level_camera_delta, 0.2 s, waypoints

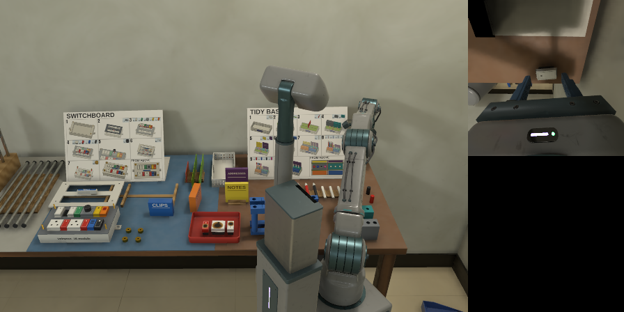R 533 1006 1579, 1 100 0, -9 0 100, 63. Base. Camera 1064, -1 54 84, 100 2 0

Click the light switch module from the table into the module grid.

R500518502
